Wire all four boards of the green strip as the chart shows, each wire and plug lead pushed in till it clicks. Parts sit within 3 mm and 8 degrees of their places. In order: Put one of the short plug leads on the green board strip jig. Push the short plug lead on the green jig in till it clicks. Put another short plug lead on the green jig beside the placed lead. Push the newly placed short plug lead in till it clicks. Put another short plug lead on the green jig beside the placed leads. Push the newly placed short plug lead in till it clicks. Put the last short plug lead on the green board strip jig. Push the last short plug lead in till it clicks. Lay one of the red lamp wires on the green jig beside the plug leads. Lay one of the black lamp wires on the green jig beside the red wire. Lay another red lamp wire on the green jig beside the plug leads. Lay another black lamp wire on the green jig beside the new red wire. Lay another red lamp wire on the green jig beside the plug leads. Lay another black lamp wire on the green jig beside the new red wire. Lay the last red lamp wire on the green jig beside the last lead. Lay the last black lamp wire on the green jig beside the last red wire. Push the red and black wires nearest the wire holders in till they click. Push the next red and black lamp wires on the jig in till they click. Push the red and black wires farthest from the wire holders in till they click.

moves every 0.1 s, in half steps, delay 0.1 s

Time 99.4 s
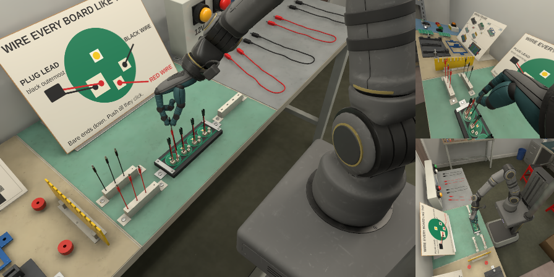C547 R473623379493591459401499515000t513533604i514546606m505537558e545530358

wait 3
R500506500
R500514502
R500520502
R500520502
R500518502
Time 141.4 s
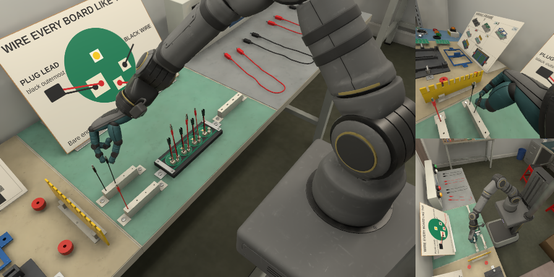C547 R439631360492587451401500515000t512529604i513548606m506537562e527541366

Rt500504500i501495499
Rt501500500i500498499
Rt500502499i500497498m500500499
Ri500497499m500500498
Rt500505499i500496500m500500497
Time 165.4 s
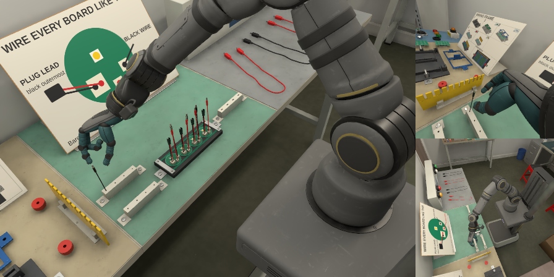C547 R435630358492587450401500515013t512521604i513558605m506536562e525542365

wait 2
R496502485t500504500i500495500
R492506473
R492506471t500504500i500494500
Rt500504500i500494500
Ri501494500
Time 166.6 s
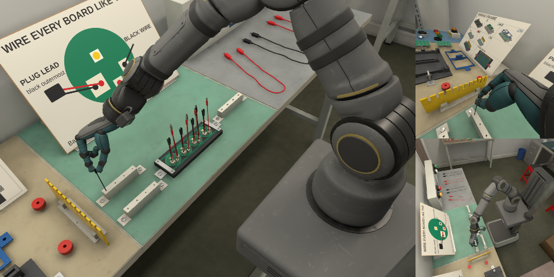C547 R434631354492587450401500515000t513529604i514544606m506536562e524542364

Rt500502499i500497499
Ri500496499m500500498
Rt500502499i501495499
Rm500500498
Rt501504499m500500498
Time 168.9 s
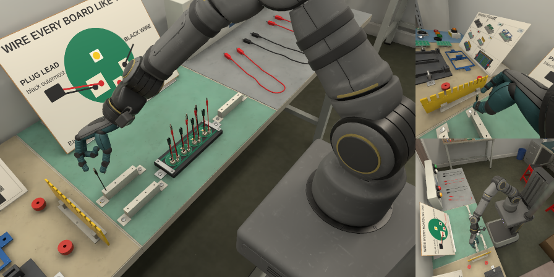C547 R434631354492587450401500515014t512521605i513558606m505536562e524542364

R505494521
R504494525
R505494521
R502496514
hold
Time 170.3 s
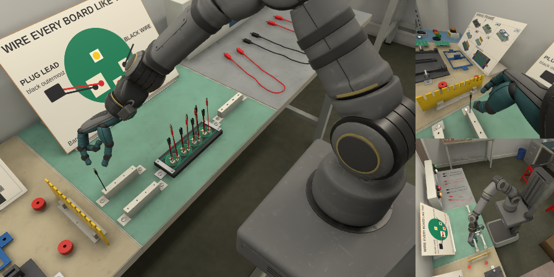C547 R435630357492586450401500515010t513523605i513555606m505536563e524542365

R504504472t500505500i500493500
Rt500505500i501494500
Rt500505500i501493500
Rt500505500i501493499
Rt500505500
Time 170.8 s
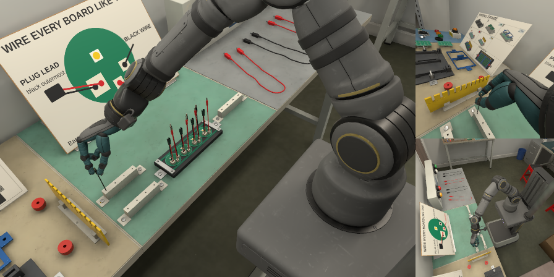C547 R435631352492587450401500515000t513531605i514547606m505536563e524542364

Rt500502499
Rt500504498i500495498m500500498
Rt500504498
Rt500506498i501494498m501500497
Ri501495499
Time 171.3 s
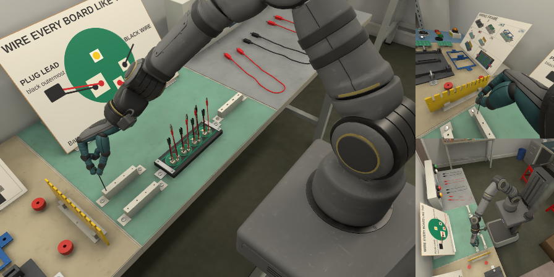C547 R435631352492587450401500515000t513532604i514544605m505536561e524542364

hold
Rt501503499m500500498
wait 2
Rt500502499i500498499
Rt500496500i499505500m500500502
Rt500490500i499513500m500500504
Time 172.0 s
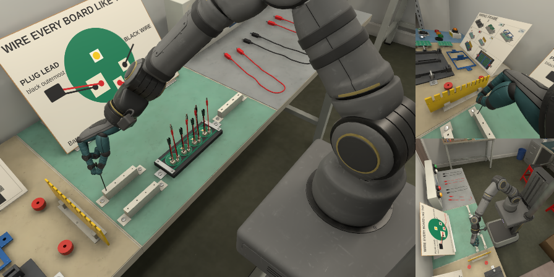C547 R435631352492587450401500515000t513533604i514542605m505536558e524542364

Rt500489500i498515500
Ri499512500
hold
Ri500502500m500500501
hold
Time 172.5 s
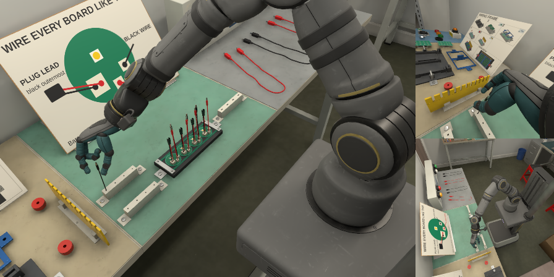C547 R435631352492587450401500515013t513522604i513557605m506536562e524542364

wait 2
R501498506
R502496514498500500500
R503494523
R504494525
R503494523
hold
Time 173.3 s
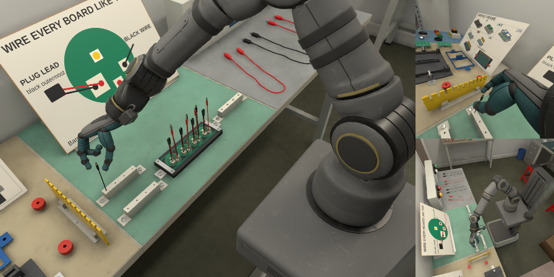C547 R436630355493586450401500515013t513521604i513557605m506536563e525542365

hold
hold
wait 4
R505504497t500504500i500496500
R507506495
R507506493i500496500
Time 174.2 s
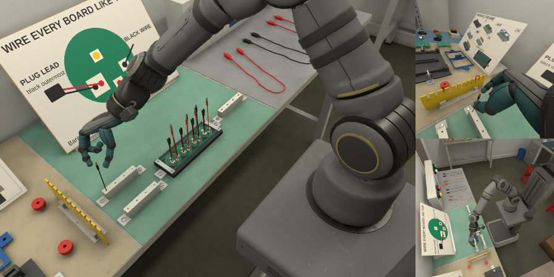C547 R436630356493586450401500515011t513523604i513556605m506536563e525542365

Rt500503500i500496500
Rt500503500i500496500
Ri500495500
Rt500503500i501495500
Rt500503500i501495500
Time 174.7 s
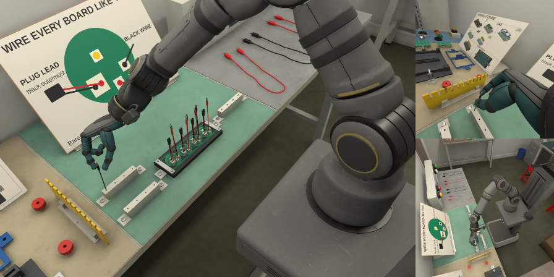C547 R437631355492586450401500515003t513527604i513550605m506536563e525542365

Ri501495500
Rt500503501i501495500
Rt500503501i500495500
Rt500504500i500497499
Rt500502499i500497499
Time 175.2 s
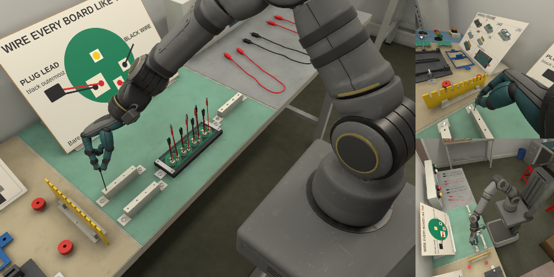C547 R437631355492586450401500515000t513530605i514544606m506536563e525542365

Rt500504498i501496499m500500498
hold
Rm500500497
hold
hold
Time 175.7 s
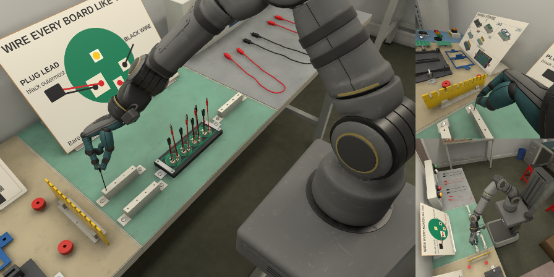C547 R436631356492586450401500515000t512532604i514543606m506536560e525542365

Rt501502499i500498499
Rt500501500i500499500
Rt500499500i500501500m500500501
Rt500498500i500502500
Rt500498500i500503500
Rt500497500i499504500
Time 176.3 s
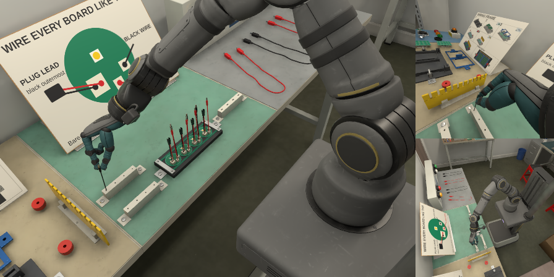C547 R436631356492586450401500515000t512530604i514543606m506536560e525542365

Rt501493500i499512500
Rt501490500i499518498m500500501
Rt501493500i499516497m500500502
Rt500497500i499508499
Ri500501501
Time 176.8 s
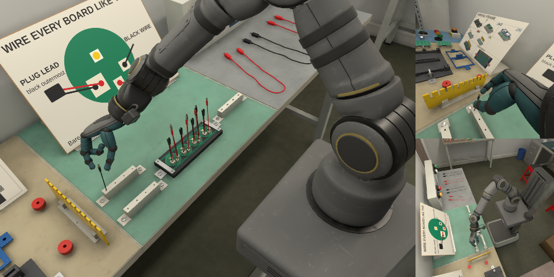C547 R437631355493586450401500515013t513521604i513557604m506536561e525542365

Ri500498501
hold
Ri500498500
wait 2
R501500504
R502498510
R503496519
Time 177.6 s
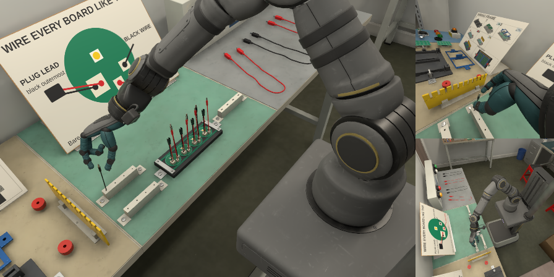C547 R437631355493586450401500515013t513521604i513557605m506536562e525542365

R504494525
R504492525
hold
hold
hold
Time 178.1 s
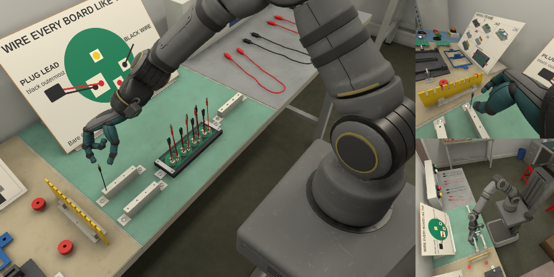C547 R437630359492586450401500515013t513521604i513557605m506536562e526542366

hold
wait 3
R499504482t500504500i500496500
R497506467
R497506465t500504500
R499504478t500504500i500496500
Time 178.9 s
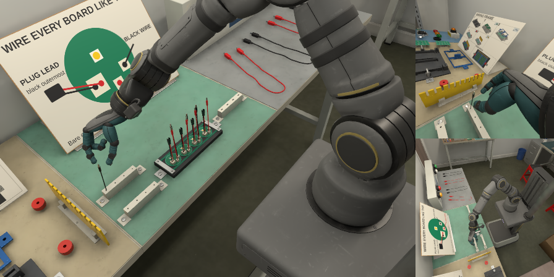C547 R437630357493586450401500515010t513523604i513555605m506536562e526542365

Ri500496500
R501500496t500503500i500496500
Rt500504500i500496500
Ri501496500
Rt500504500i501496500
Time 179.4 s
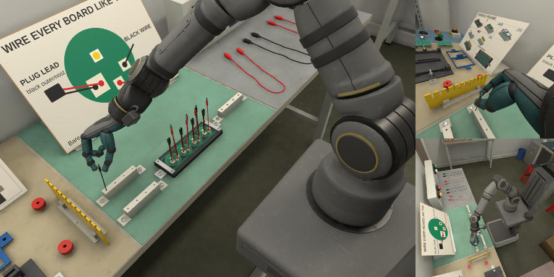C547 R437631354493586450401500515002t513528604i513550605m506536562e525542365

Rt500504500i501495500
Rt500504500i500496500
Rt500501500i500499500
Rt500503499i500497499m500500499
Ri500497498m500500498
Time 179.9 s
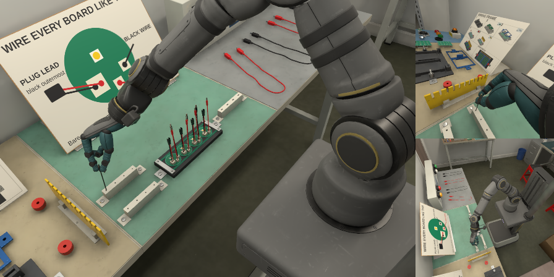C547 R437631354493586450401500515000t513531605i514546606m506536562e525542365

Rt500505499i501495499
Rm500500498
Ri501495499m500500498
hold
hold
R502488502
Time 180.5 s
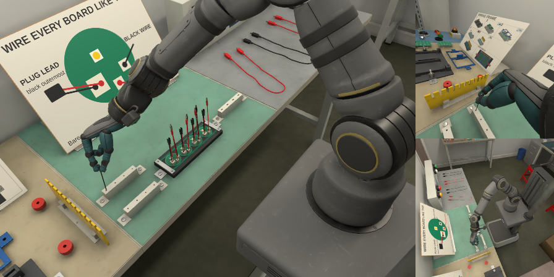C547 R437631354492586450401500515000t513532605i514545606m506536559e525542365

R504474503
R504454501
R506440503
R511440510
R517450521
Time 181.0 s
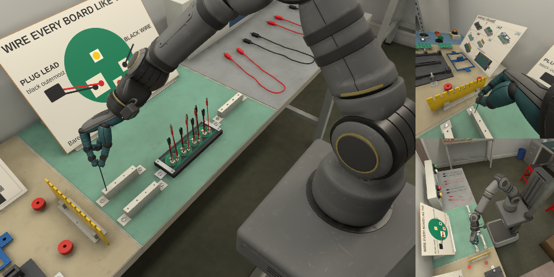C547 R437626355492586450401500515000t513532605i514545606m506536559e527539362

R517466519
hold
R505492507
hold
hold
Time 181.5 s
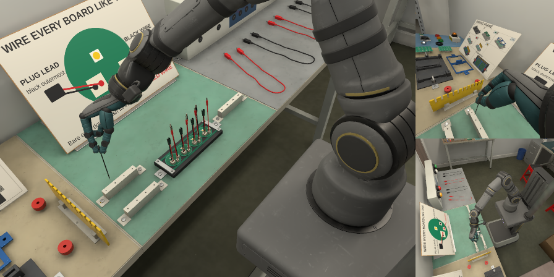C547 R439619357492586450401500515000t513532605i514545606m506536559e531535359

hold
R514500514
R530500531500500498500
R555500555
R574500576
R590500590500500498500
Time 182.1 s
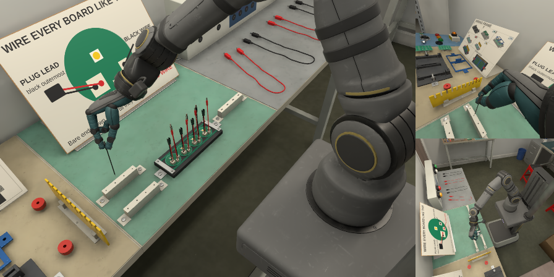C547 R443619361493586450401501515000t513532605i514545606m506536559e532535360

R599500599501500496500
R602500602
R604500604
R604500604499500496500
R606502605
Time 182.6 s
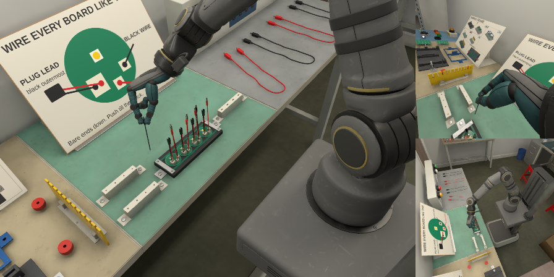C547 R461619379494587450401502515000t513532605i514545606m506536559e540533362

R604502604499500496500
R602504600
R596506587501500496500
R591512566t502504499i500496499
R579518540
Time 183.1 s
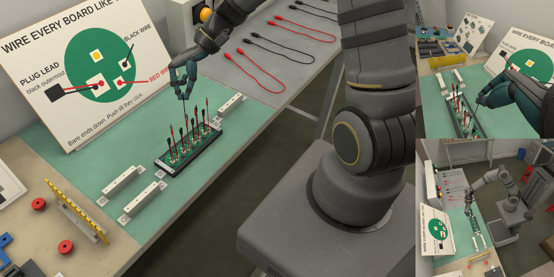C547 R481620398495586450401504515000t513532605i514545606m506536559e545535367

R562518517
R540516506
R522508501
R508504499
hold
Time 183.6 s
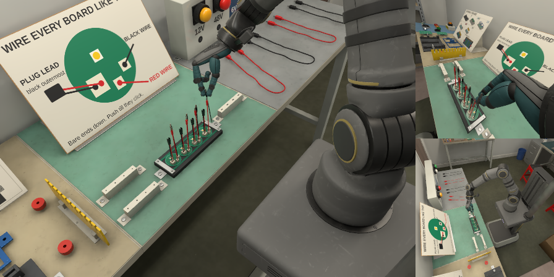C547 R492623402496587450401505515000t514532605i514545606m506536559e549535369

hold
Rt500505498
hold
hold
hold
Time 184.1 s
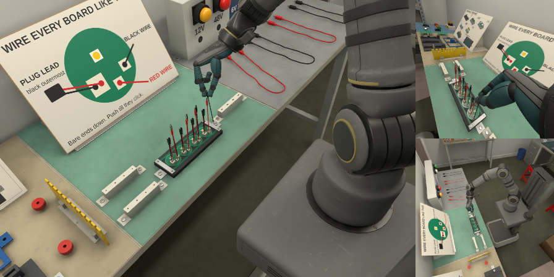C547 R493623402496587450401505515000t514532605i514546606m506536559e549535369

hold
hold
R502500500498500514500
R504500501498500526500t499504499i501495498
R504500501498500528500
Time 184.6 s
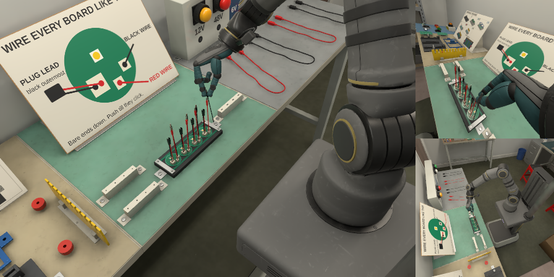C547 R493623402494586450401502515000t513532604i514546606m506536559e549535369

hold
hold
hold
hold
hold
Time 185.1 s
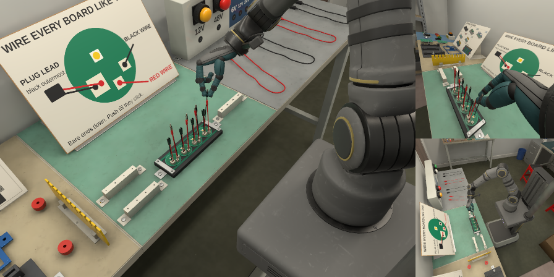C547 R493623402485585449402492515000t512532605i514545606m506536559e551536371

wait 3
R498498498504500488500
R497498495507500479500
R497498495509500477500
hold
hold
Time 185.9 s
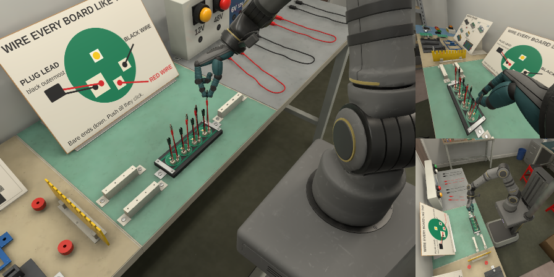C547 R493623402493587452401500515000t512532605i514545606m506536559e550535369

Rt502504499
hold
hold
hold
hold
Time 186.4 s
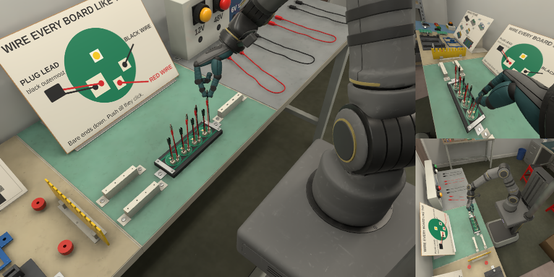C547 R493623402494588453401502515000t513532605i514545606m506536559e549534368

R498500498
hold
hold
hold
R500500500
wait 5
R498508502
R496514501
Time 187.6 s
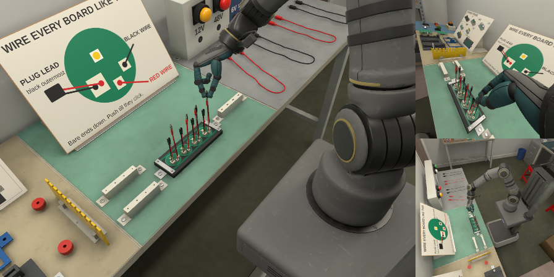C547 R492623401494588453401502515000t513532605i514545606m506536559e549534368

R494520501
R496520501
R498518502
R500514502t499504499i500497499
hold
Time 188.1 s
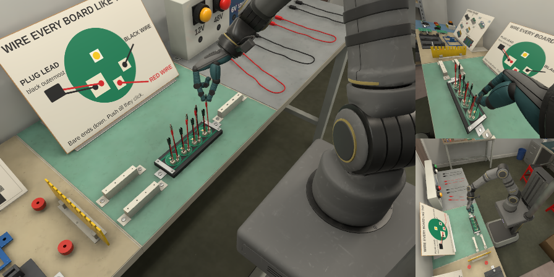C547 R492626401494588453401502515000t513532605i514545606m506536559e549535369

hold
hold
hold
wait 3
R500502500
R500504500
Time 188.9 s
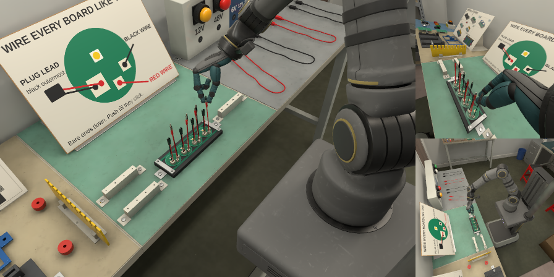C547 R492627402494588453401502515000t512532605i514545606m506536559e549536370

hold
hold
Rt502504499i501496499
hold
hold
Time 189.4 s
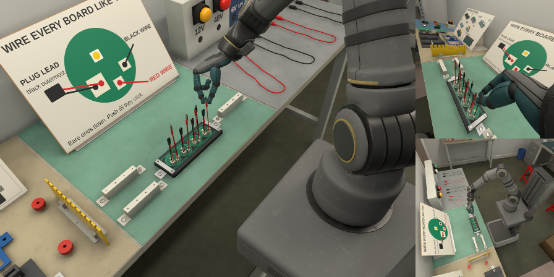C547 R492628402494588453401502515000t513532605i514546606m506536559e549536370

Rt500502499i500498499
Rt499500500i499500500
R500502502t499499500i499501500
Rt500498500i500502500
Rt500497500i500502500
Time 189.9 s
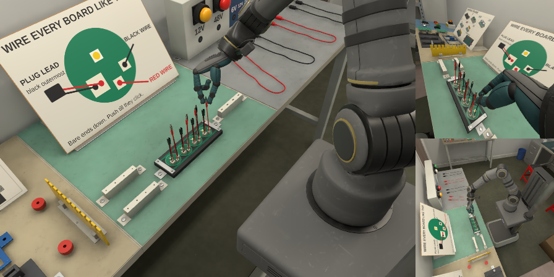C547 R492628402494588453401502515000t513531605i513547606m506536559e549536370

R500500500t500497500i500503500
Rt500492500i499509500m500500501
Rt500492500i499510500m500500502
hold
Rm500500502
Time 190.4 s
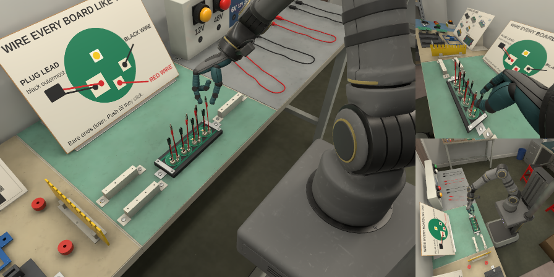C547 R492628402494588453401502515010t513523605i513555606m506536560e549536371

Rm500500502
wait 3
R500492502
R499482504
R499464506
R501446508
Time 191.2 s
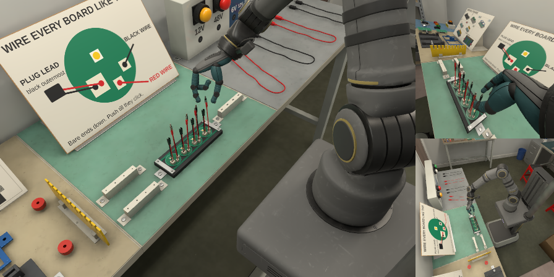C547 R492627402494588453401502515013t513521605i513558606m506536562e549536370

R501438510
R502438510
R501452508498500500500
R501468504
hold
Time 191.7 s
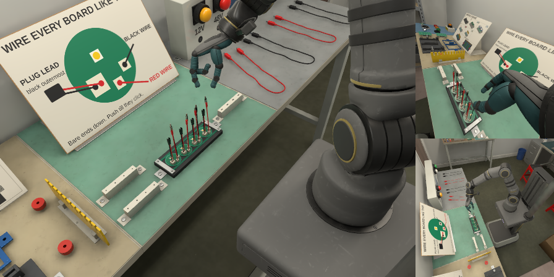C547 R492616403494588453401502515013t513521605i513558606m506536562e550533366

hold
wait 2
Ri500501500
Rt513506500i500505500m499501503
Rt533520493i500529496m498509527
Rt542537480i506551485m496545543
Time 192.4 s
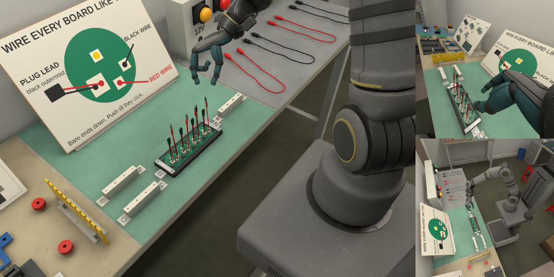C547 R492615403494588452401502515013t515522605i513559606m505536563e550533365

Rt531549467i507550480m497583526
Rt504551461i507533481m500584498
Rt492534473i506514490m502554480
Rt490518485i504508493
Rt494506496i503505495m501506494
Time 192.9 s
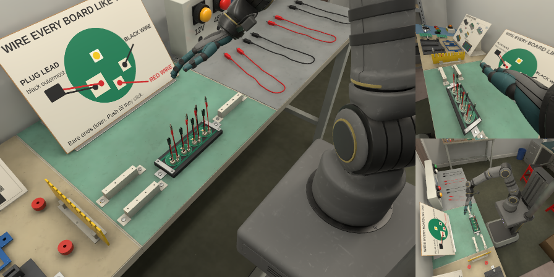C547 R492615403494588452401502515026t554581566i520616586m503623592e550533365

Rt496502499i501502497
Rt497501501i500502498m500501499e513502506
Re527504512
R500500502e538506518
Re546510519
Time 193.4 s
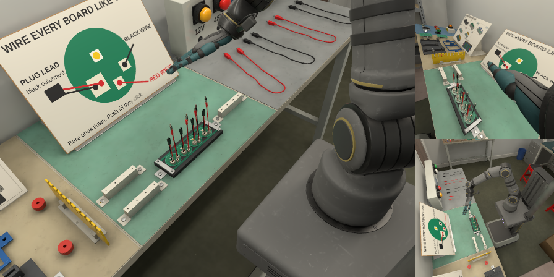C547 R492615403495588452401502515025t547587563i522620583m504629586e551533366

Ri500501498e549512521
Rt501500500e553516522
Re555518524
Ri500501499e557522525
R494502497504508501500i500502498e551514512
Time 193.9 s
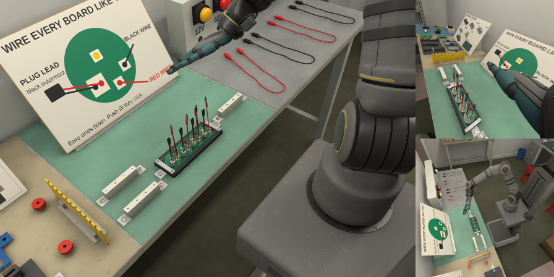C547 R492615403495588452401502515025t548587563i522620583m504629586e560535370

R482510485512522502500i500501498
R466520469524540502500t499500500i500502498
R452532455535558499500e500456429
R445540445541570498500i501501498
R446546441545578497500i501501498
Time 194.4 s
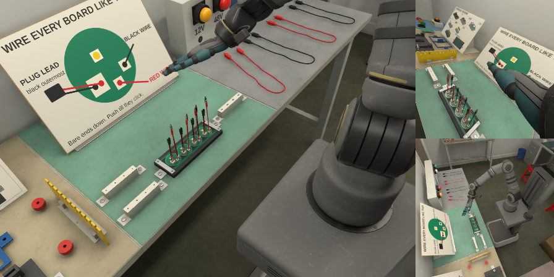C547 R487617400487592462405499531025t547587563i522621582m504629586e566533366

R450548442547582495500
R456546441547582495500i500501499
R458542441547582497500i500502498
R460536444549582499500i500501498
R463538446547576499500i500502498
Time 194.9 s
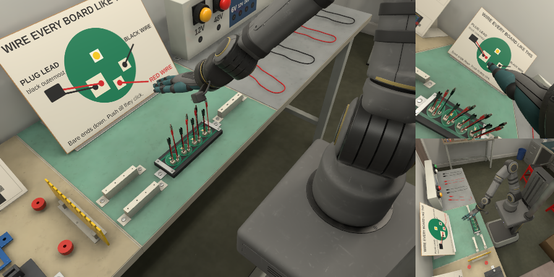C547 R477626391480598500433486573025t547587563i523620582m504629586e561530361

R471548451539564496500i500501499
R482560461529546494500i499500500
R490568474519528495500i500499501
R496564485
R499550494
